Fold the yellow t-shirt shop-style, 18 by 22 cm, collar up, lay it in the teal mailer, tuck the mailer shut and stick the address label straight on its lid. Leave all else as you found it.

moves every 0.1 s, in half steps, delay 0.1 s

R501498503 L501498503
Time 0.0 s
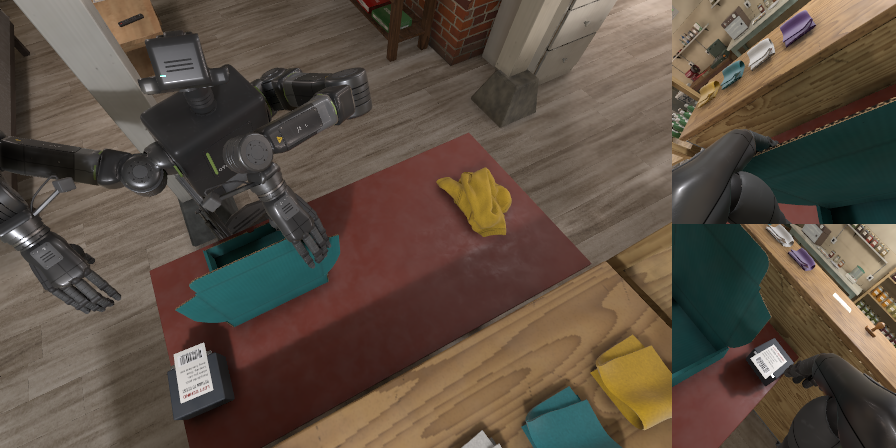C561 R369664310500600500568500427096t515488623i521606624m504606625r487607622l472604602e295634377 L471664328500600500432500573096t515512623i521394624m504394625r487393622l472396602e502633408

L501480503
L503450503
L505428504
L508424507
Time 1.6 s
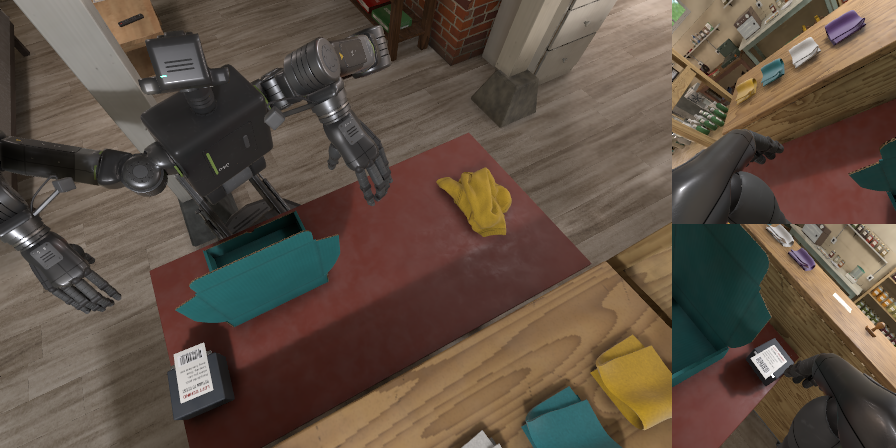C561 R369664310500600500569500427096t515488623i521606624m504606625r487607622l472604602e295635377 L505637353500600500432500573096t515512623i521394624m504394625r487393622l472396602e515626435

L559498576e532516576
L555498577e527516572
L552498578e525522571
L550498578e522524568
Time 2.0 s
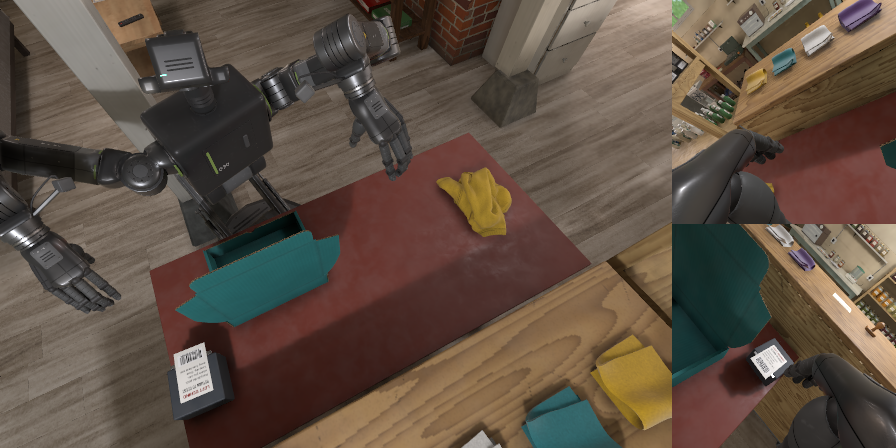C561 R369664310500600500569500427096t515488623i521606624m504606625r487607622l472604602e295635377 L515637367500600500432500573096t515512623i521394624m504394625r487393622l472396602e521630449

L548500577e518524567
L545498576e514522568
L534500557
L517498531
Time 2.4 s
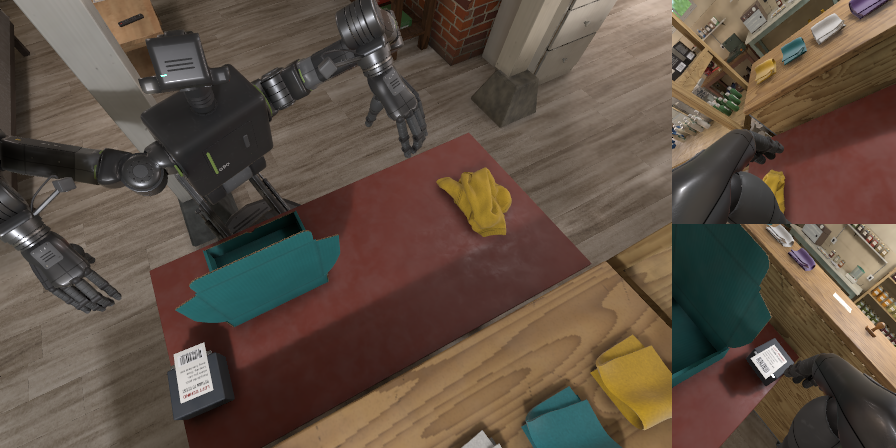C561 R369663311500600500569500427096t515488623i521606624m504606625r487607622l472604602e295635377 L524637381500600500431500573096t515512623i521394624m504394625r487393622l472396602e523634461

hold
hold
hold
hold
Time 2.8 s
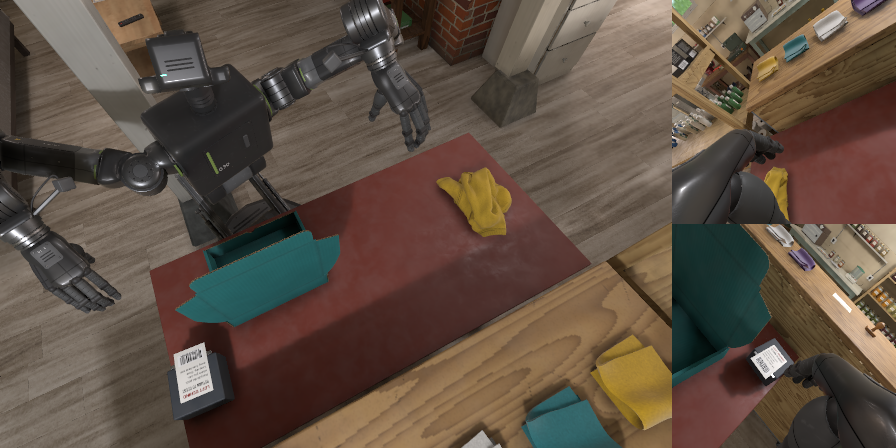C561 R369664311500600500569500427096t515488623i521606624m504606625r487607622l472604602e295635377 L524637382500600500432500573096t515512623i521394624m504394625r487393622l472396602e524634462

hold
L502498501
L504498501
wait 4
B500505498
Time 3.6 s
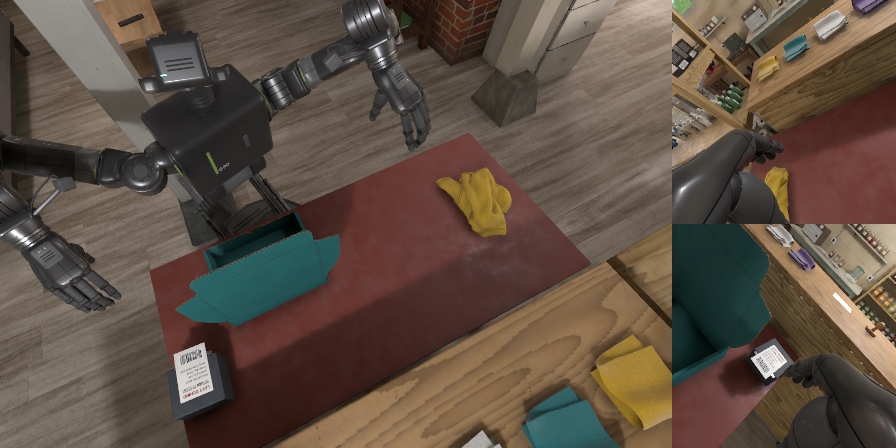C561 R369663311500600500568500427096t515488623i521606624m504606625r487607622l472604602e295635377 L525637382500600500432500573096t515512623i521394624m504394625r487393622l472396602e524634462

B501513495
L503500503 B501523492
B502532489
B502540485
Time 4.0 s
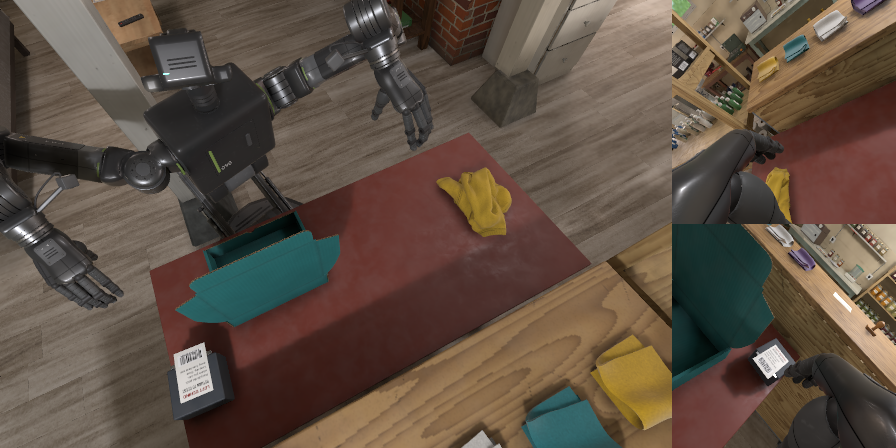C561 R370664313501600500568500426096t515488623i521606624m504606625r487607622l472604602e298634381 L527637383501600500432500574096t515512623i521394624m504394625r487393622l472396602e528634464

B503548482
B504555480
B504560478
B504565476
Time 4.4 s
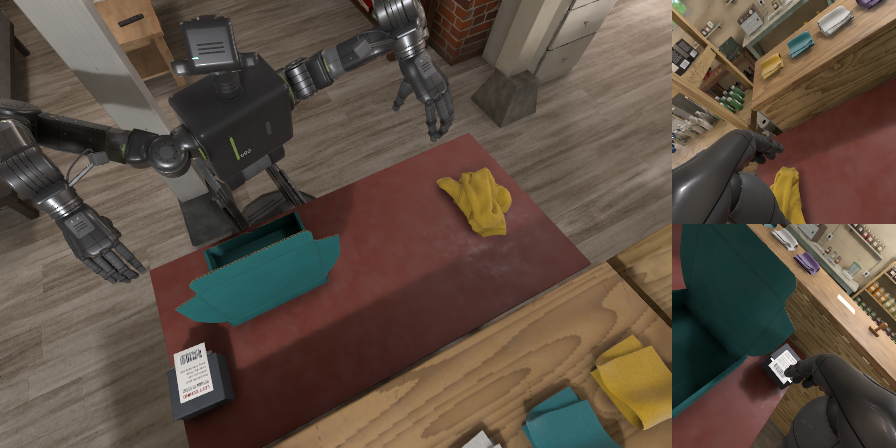C561 R381664330500600500563500423096t515488623i521606624m504606625r487607622l472604602e315634404 L541637390500600500437500577096t515512623i521394624m504394625r487393622l472396602e549634471

B505569475
B505571474
B505573473
B505573473
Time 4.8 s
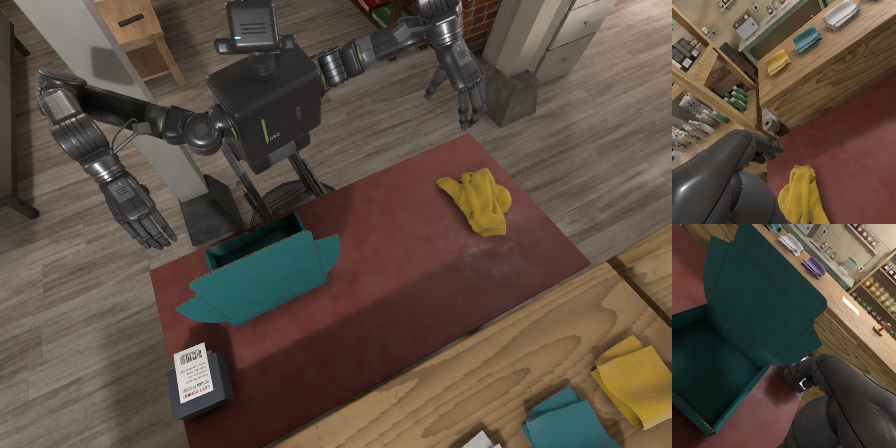C561 R397664349500600500558500418096t515488623i521606624m504606625r487607622l472604602e336635429 L561637398500600500443500582096t515512623i521394624m504394625r487393622l472396602e575634478

B505571474
B505569475
B505566476
B504561478
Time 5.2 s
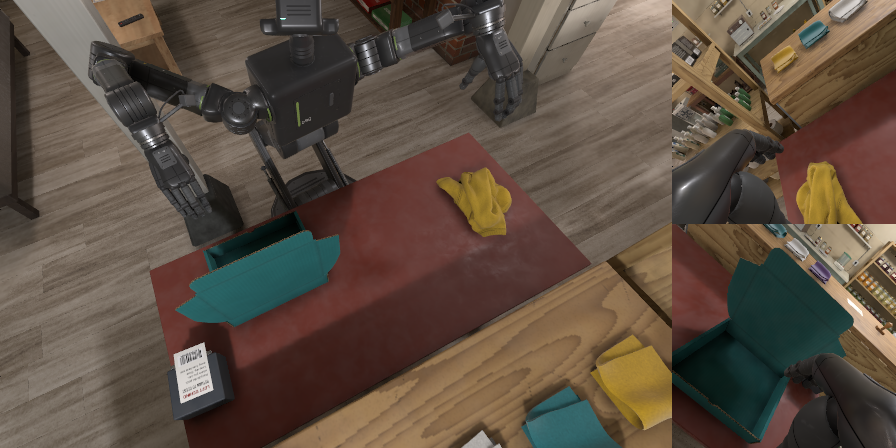C561 R414663368500600500551500414096t515488623i521606624m504606625r487607622l472604602e358635451 L581637404500600500449500586096t515512623i521394624m504394625r487393622l472396602e600634483

B504555480
B503549482
B502541485
L495498496500500500500 B502533488
